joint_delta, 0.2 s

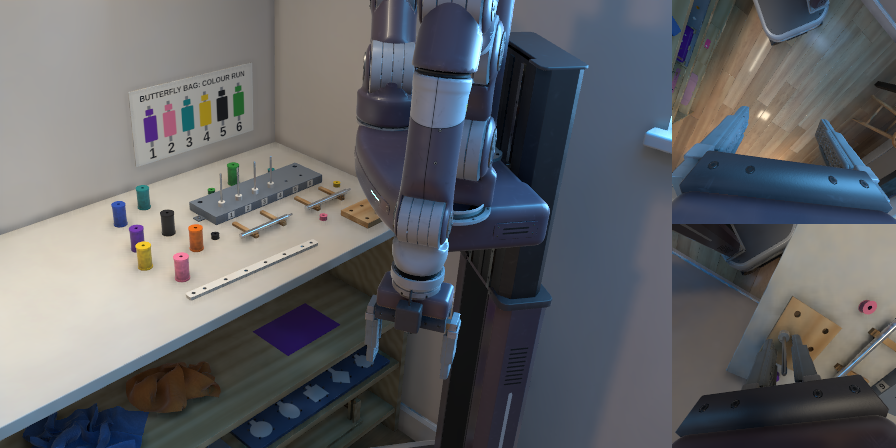R joints 105 43 43 105 0 -12 0, -3 -430 864, 0 0 -100, 97 -25 0, 24. L joints 60 11 30 127 0 12 -1, 181 402 1039, 0 -1 -100, -87 50 0, 94. Torso joints 846. Base. Camera 471 1184 1704, -19 -85 -48, -98 20 4

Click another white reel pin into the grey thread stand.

R495498502502518495488476 B500500500
